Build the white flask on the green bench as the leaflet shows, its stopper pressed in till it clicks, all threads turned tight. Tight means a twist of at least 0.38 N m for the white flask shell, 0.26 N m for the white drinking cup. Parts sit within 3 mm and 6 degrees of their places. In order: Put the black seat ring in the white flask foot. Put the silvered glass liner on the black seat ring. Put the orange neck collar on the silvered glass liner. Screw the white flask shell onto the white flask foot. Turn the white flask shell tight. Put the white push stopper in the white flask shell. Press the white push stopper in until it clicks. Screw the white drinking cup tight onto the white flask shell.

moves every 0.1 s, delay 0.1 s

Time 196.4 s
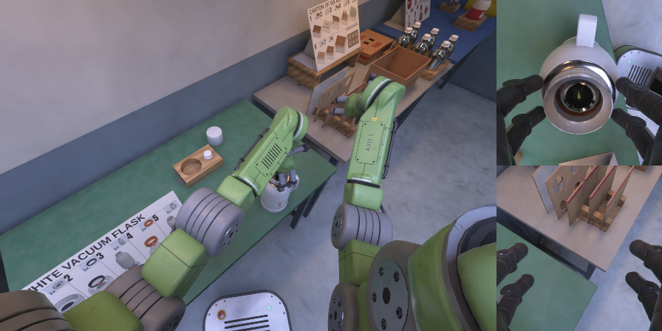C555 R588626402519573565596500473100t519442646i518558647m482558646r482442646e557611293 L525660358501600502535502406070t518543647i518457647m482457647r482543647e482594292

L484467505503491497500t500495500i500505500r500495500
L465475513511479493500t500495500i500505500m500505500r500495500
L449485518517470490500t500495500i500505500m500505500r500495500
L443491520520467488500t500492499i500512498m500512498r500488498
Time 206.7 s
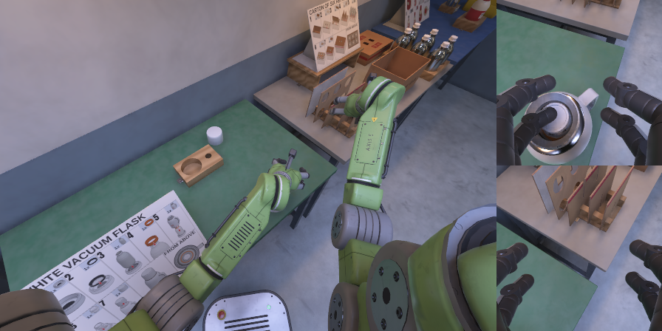C555 R588626403519573565596500473100t519442646i518558647m482558646r482442646e557611294 L534651357535566567588501453046t518531647i518469647m482469646r482532647e462623258

L498514498
L498515498m500500502
hold
Lm500500503
hold
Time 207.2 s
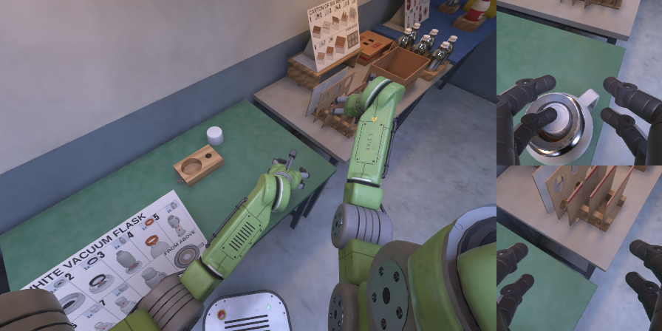C555 R588626403519573565596500473100t519442646i518558647m482558646r482442646e557611294 L534651358535565567588502453046t518531647i518469647m482469645r482532647e463623259

L498511498
L499493499498501500500m500499503
L500474500498502500500
L501463503497506500500m500500501
L500468501494509501500m500501499
